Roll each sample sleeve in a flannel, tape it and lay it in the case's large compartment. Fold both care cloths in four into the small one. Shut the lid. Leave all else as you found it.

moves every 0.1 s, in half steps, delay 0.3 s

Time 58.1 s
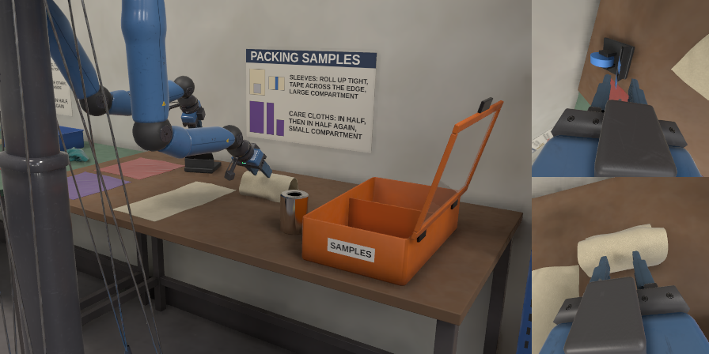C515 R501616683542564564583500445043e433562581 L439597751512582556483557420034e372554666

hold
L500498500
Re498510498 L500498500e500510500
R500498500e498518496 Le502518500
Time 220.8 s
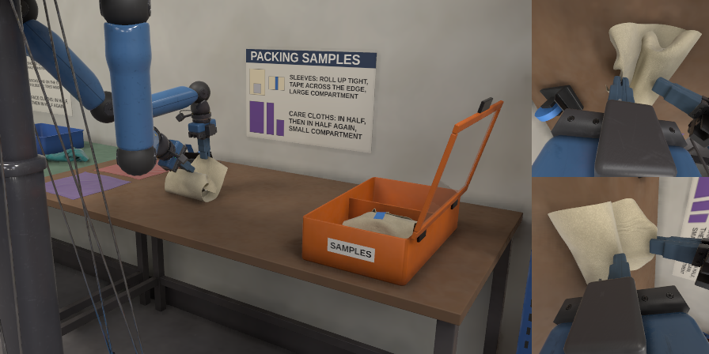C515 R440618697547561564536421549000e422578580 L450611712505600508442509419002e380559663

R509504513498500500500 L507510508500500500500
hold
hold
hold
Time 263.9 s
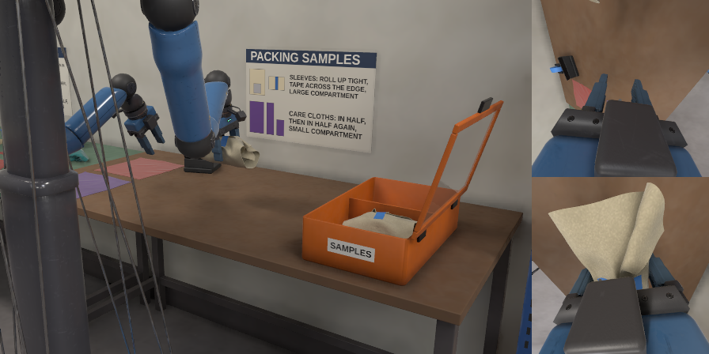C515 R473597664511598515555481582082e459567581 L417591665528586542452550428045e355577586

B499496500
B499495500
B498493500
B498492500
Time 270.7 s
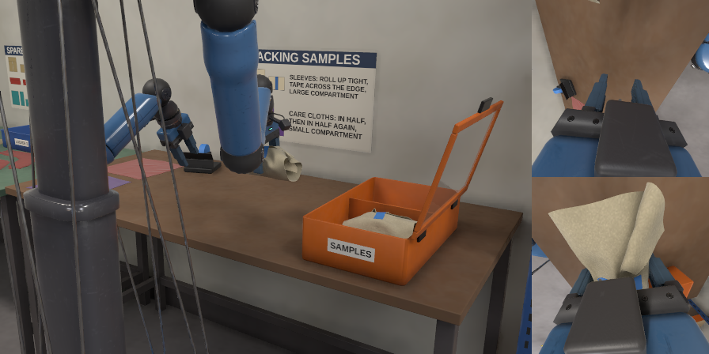C515 R504597629511598515555482582082e490567545 L448591630528586542452550428045e386577550

B498493500
B498491500
B498491500
B497491500
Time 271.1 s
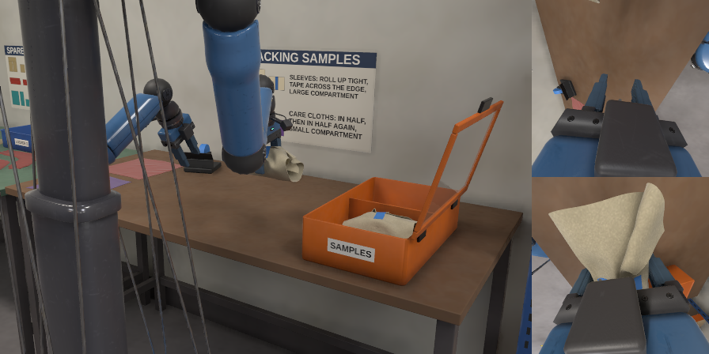C515 R506597627511598515555482582082e491567543 L449591628528586542452550428045e388577548

B497491500
B497490500
B498490500
B498491499
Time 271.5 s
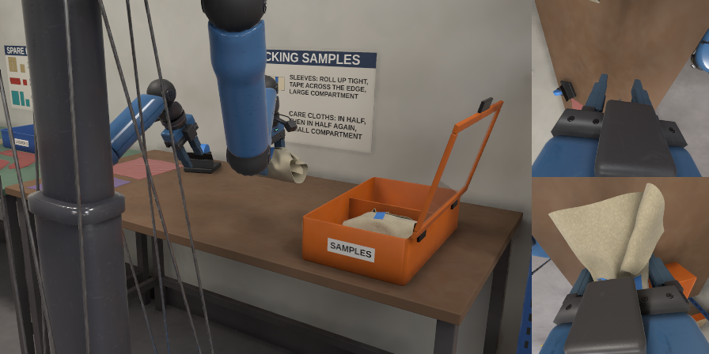C515 R508597624511598515555482582082e494567540 L452591625528586542452550428045e390577545

B498491499
B497491500
B498492501
B498494500
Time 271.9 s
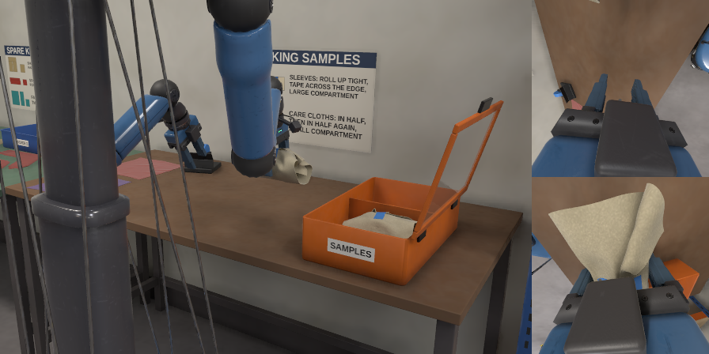C515 R511597620511598515555481582082e497567537 L455591622528586542452550428045e393577542

B498495500
B499496500
B500497500
hold
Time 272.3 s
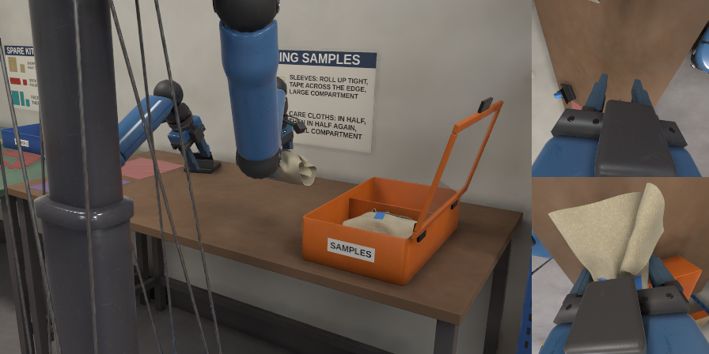C515 R514597618511598515555481582082e499567534 L457591619528586542452550428045e396577539

hold
B499499500
B499497500
B499496500
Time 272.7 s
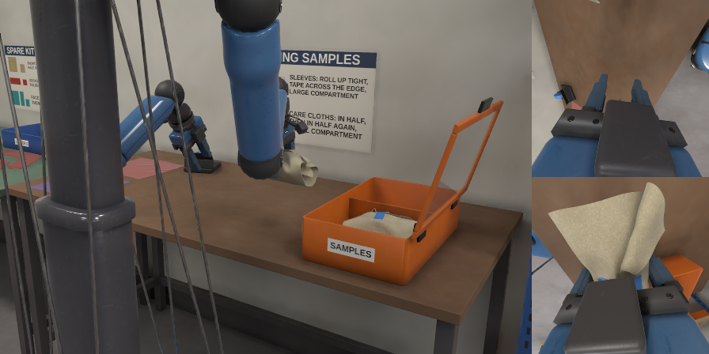C515 R515597617511598515555482582082e500567533 L458591618528586542452550428045e397577538

B499495500
R500492498502500500500 B498493500
R500492498 B498492500
B498492500
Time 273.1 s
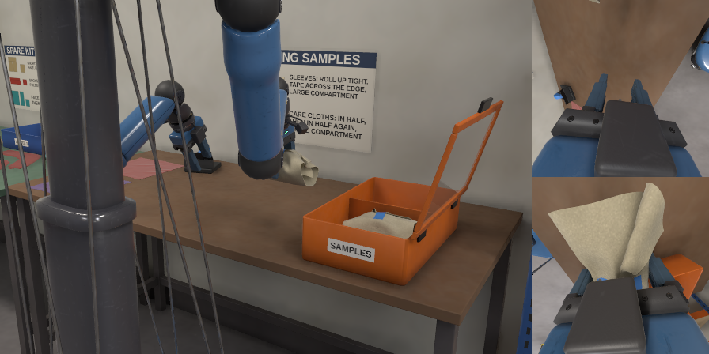C515 R515597616511598515555482582082e501567532 L459591617528586542452550428045e397577537

B497491500
B497490500
B497490500
B498491500
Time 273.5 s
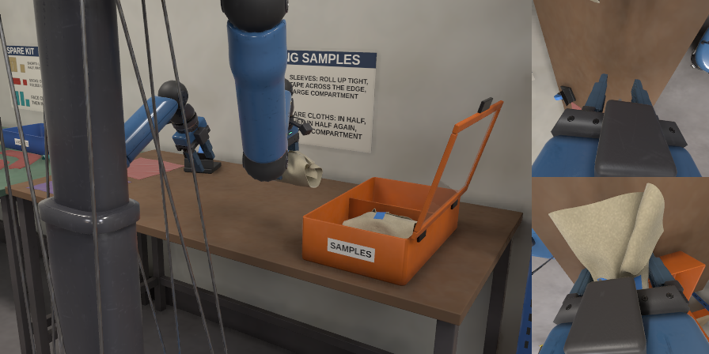C515 R518597613511598516555481582082e503567530 L461591615528586542452550428045e400577535

B498491500
B497491500
B497491500
B498492500
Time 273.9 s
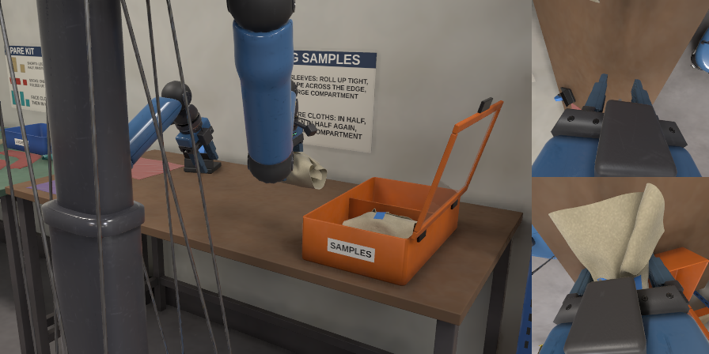C515 R521597610511598516555481582082e506567526 L464591611528586542452550428045e403577532

B498493500
B498494500
B499495500
B499496500
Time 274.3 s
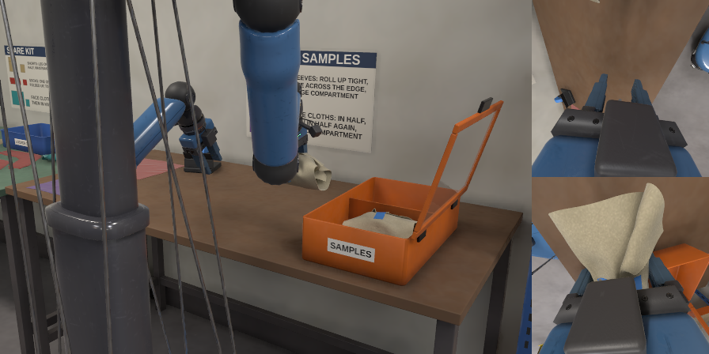C515 R523597607511598516555481582082e509567523 L467591608528586542452550428045e405577528

B499497500
hold
hold
B500499500
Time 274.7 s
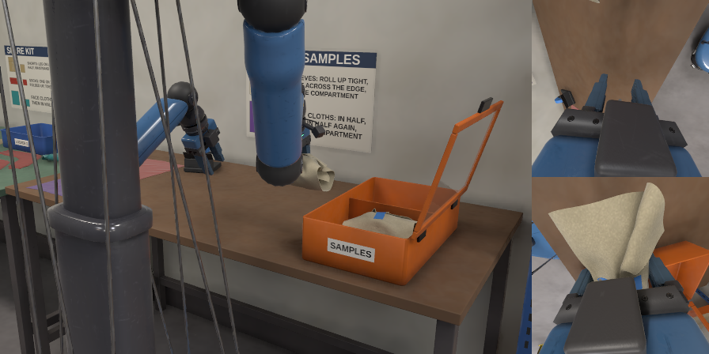C515 R525597605511598516555481582082e510567521 L468591606528586542452550428045e407577527

B500498500
B499496500
B499495500
B498494500
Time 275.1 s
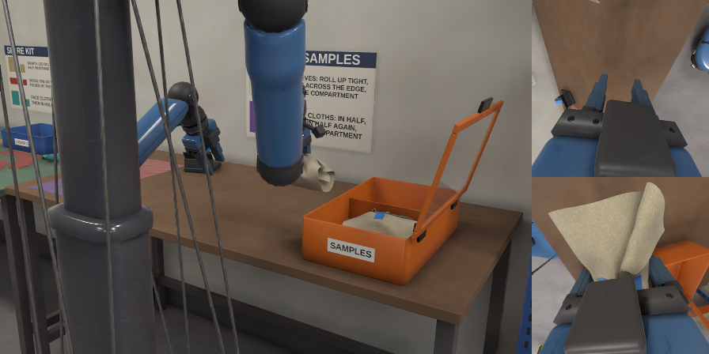C515 R525597604511598516555481582082e511567521 L468591606528586542452550428045e407577526

B498494500
B498493500
B498492500
B497491500
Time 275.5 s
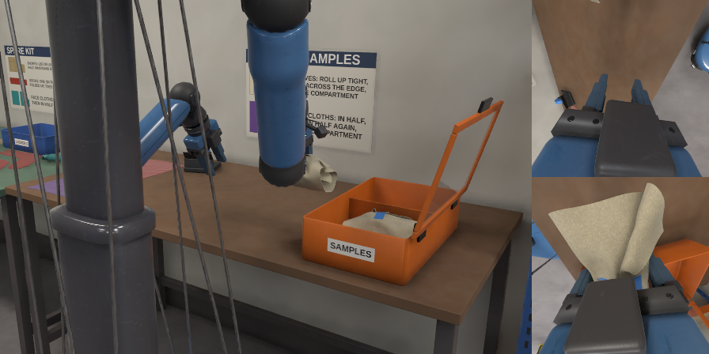C515 R527597603511598516555481582082e512567519 L470591605528586542452550428045e409577525

B497490500
B497489500
B497488500
B497487500
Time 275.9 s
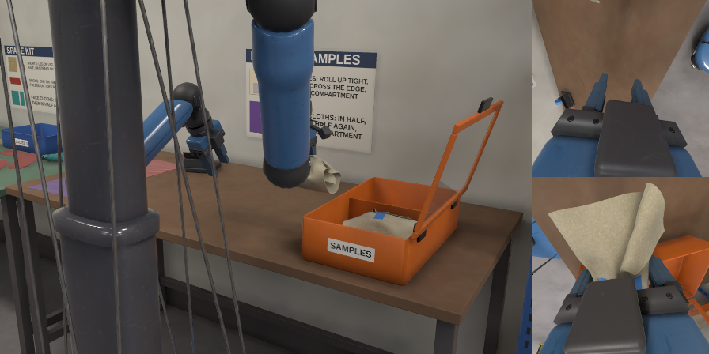C515 R529597600511598515555481582082e514567516 L472592602528586542452550428045e411577522

B497487500
B496486500
B496486500
B496485500
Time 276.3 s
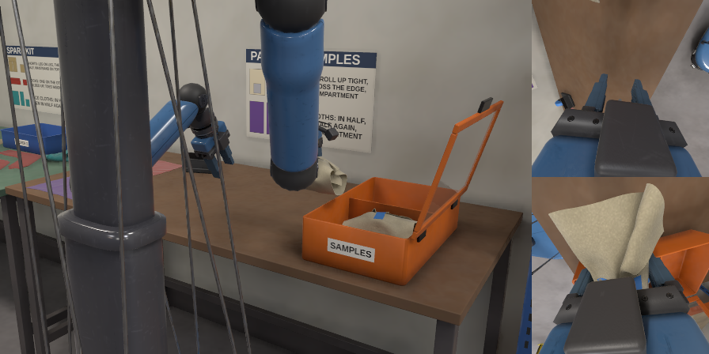C515 R533597596511598516555481582082e518567512 L476591598528586542452550428045e414577518

B496485500
B495484500
B495484500
B496484500
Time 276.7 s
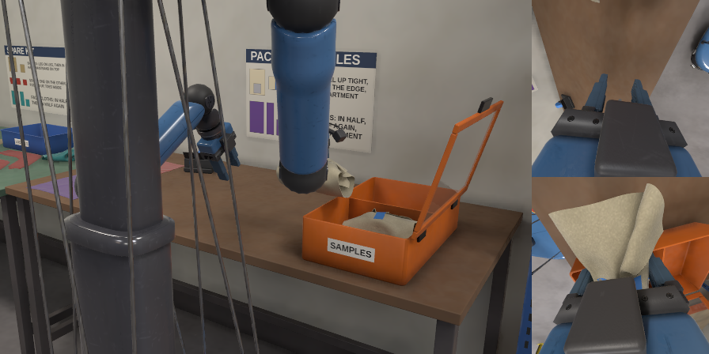C515 R537597591511598516555481582082e522567507 L480591593528586542452550428045e419577513

B496484500
B496484500
B495484500
B495483500
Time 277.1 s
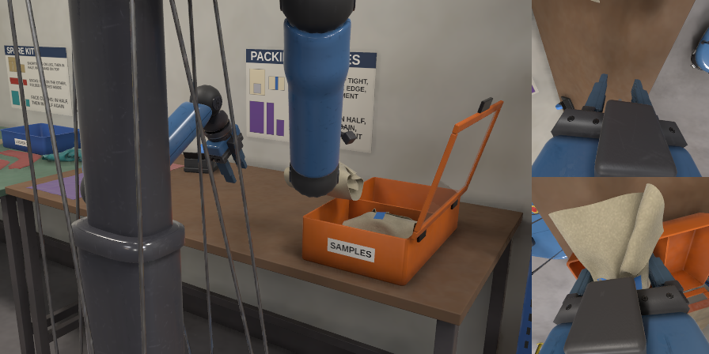C515 R542597585511598516555481582082e527567502 L485591587528586542452550428045e424577507

B496483500
B496484500
B496484499
B495484499
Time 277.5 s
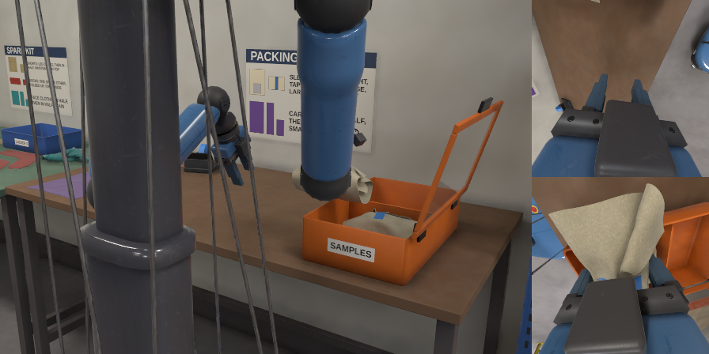C515 R547597580511598515555481582082e532567496 L490592581528586542452550428045e429577501

B496485500
B496485501
B496486500
B496486500
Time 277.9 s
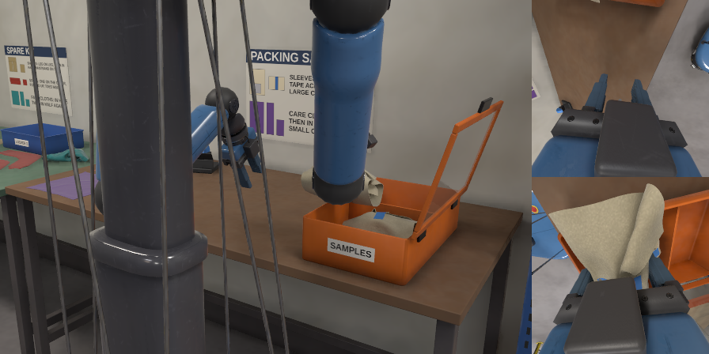C515 R552597574511598516555481582082e537567490 L495591576528586542452550428045e434577496

B496487500
B497487500
B497488500
B497489500
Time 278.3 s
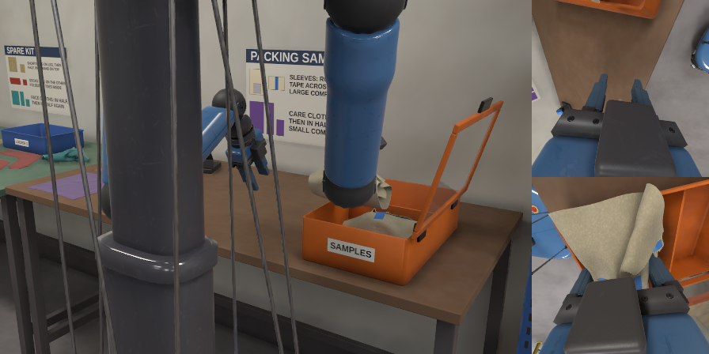C515 R556597569511598516555481582082e541567485 L499591570528586542452550428045e438577491

B497490500
B497490500
B498491500
B498492500
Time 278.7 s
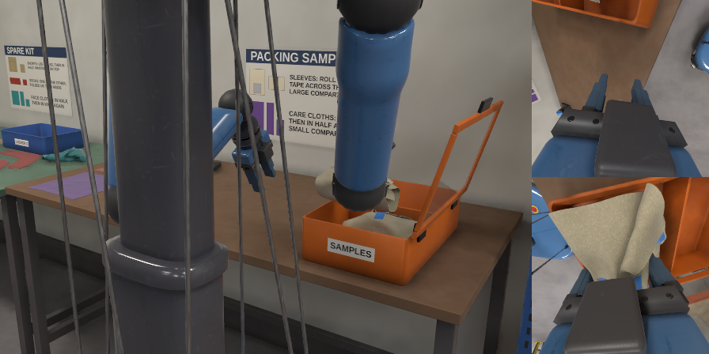C515 R560597565511598516555481582082e545567481 L503591566528586542452550428045e442577487

B498494500
B498494500
B499495500
B499496500
